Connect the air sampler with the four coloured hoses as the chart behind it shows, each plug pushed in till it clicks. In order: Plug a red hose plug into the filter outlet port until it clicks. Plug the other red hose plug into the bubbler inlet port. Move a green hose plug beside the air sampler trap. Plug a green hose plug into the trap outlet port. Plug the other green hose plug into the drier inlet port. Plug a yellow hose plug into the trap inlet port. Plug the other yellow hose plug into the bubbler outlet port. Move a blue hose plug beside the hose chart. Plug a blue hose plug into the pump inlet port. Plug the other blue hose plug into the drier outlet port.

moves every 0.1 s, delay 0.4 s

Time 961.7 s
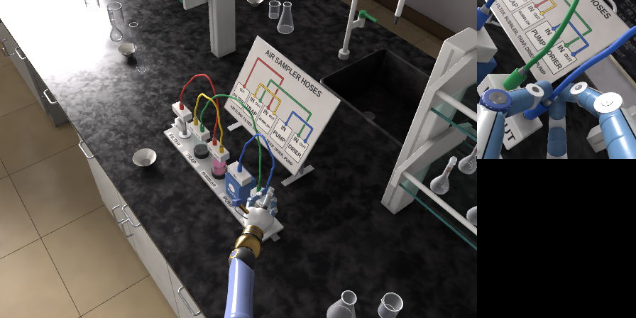C549 R523783463533505594592476469005t500486647i507506647m493505647e487757327

hold
R500501500
R499503500
R499505500
R500507500
R500509501t500499501m500499500
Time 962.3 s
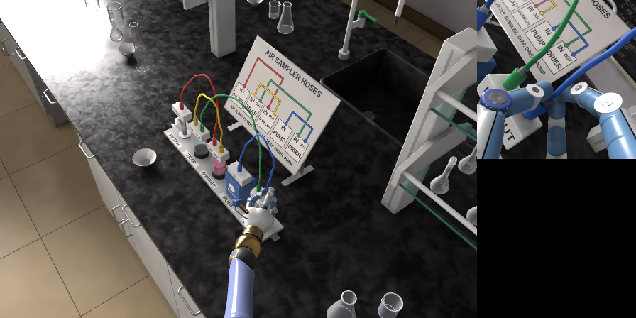C549 R523783462533505594592476469005t500487646i507507647m493504647e487757327

R500511501t500498501m498498499
R500511500t500498501m495497500
R500511500m493495500
R500512499m491492501
R499512498t500501499m490491501
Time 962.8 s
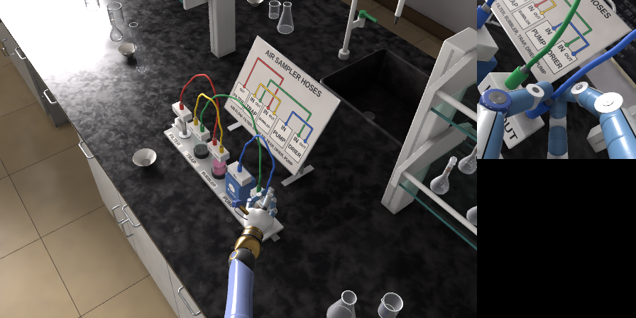C549 R523784463533504594592475469005t500487646i508507647m496506646e488759327

hold
R499509499
hold
hold
R499506499
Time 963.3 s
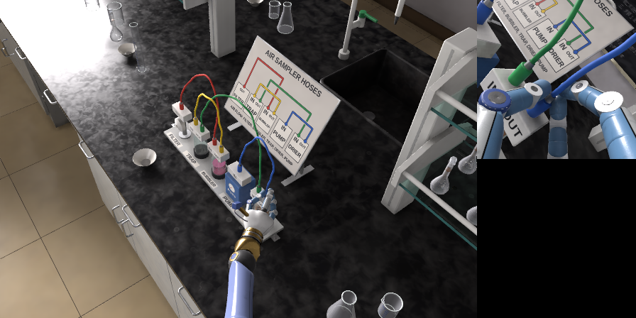C549 R523786463533504594592476468007t500485647i509506648m494506646e488761327

R500502499
R500499499
R500497498t500503499m500499501
Rt500506498
Rt500508497m502500501
Rt500510496m503499500
